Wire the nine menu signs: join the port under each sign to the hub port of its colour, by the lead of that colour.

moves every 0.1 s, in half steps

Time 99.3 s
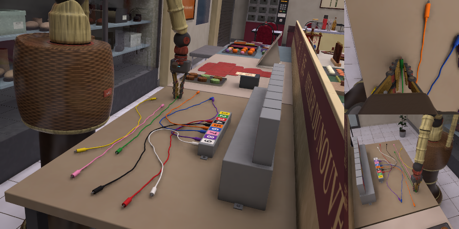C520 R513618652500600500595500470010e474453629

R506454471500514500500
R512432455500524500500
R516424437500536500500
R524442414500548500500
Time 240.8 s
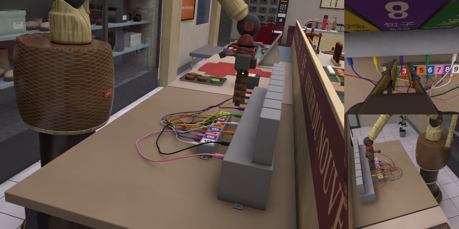C520 R567589553500600500469500405026e488449567

R440430509500500500533
R415440509
R398452509500500500540
R391460509501500502540
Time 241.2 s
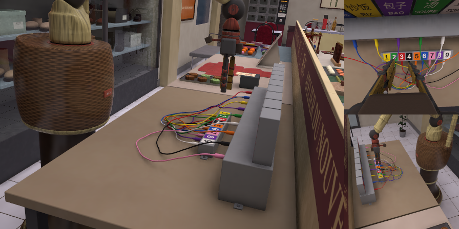C520 R551577555501600500469500405046e475433569

R394460510501500502540
R397462510500500503540
R407466511500500503540
R424470508501500502540
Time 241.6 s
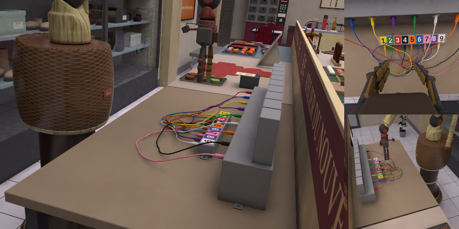C520 R530569558501600499469500405081e460421572

R446478504501500502539
R471488501
R487494499
hold
